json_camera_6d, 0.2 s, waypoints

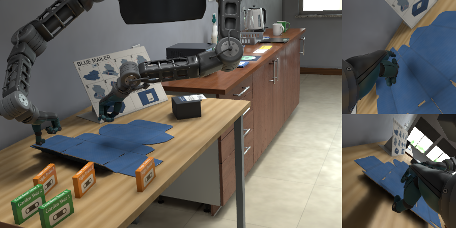R -421 87 1572, 15 86 49, 45 -50 74, 29, tips 15 17 107, 16 77 108, 6 44 74, -10 40 66. L -222 41 1677, -8 99 12, 72 15 -68, 0, tips 26 -84 88, 25 -130 110, 5 -29 95, -9 -28 94. Base. Camera 644, -7 -95 -31
{"right": {"position": [-0.421, 0.087, 1.572], "rotation": [-0.882, -0.102, 0.459, 0.445, -0.499, 0.743], "gripper": 0.029, "thumb": [0.015, 0.017, 0.107], "index": [0.016, 0.077, 0.108], "middle": [0.006, 0.044, 0.074], "ring": [-0.010, 0.040, 0.066]}, "left": {"position": [-0.222, 0.041, 1.677], "rotation": [0.689, -0.032, 0.724, 0.720, 0.145, -0.679], "gripper": 0.000, "thumb": [0.026, -0.084, 0.088], "index": [0.025, -0.130, 0.110], "middle": [0.005, -0.029, 0.095], "ring": [-0.009, -0.028, 0.094]}, "base": [0.000, 0.000, 0.000]}

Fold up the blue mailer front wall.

{"right": {"position": [-0.421, 0.087, 1.572], "rotation": [-0.882, -0.102, 0.459, 0.445, -0.499, 0.743], "gripper": 0.029, "thumb": [0.016, 0.016, 0.109], "index": [0.016, 0.079, 0.111], "middle": [0.006, 0.044, 0.076], "ring": [-0.010, 0.040, 0.066]}, "left": {"position": [-0.222, 0.041, 1.677], "rotation": [0.689, -0.033, 0.724, 0.720, 0.145, -0.679], "gripper": 0.000, "thumb": [0.026, -0.084, 0.088], "index": [0.026, -0.141, 0.100], "middle": [0.005, -0.026, 0.086], "ring": [-0.008, -0.023, 0.083]}, "base": [0.000, 0.000, 0.000]}
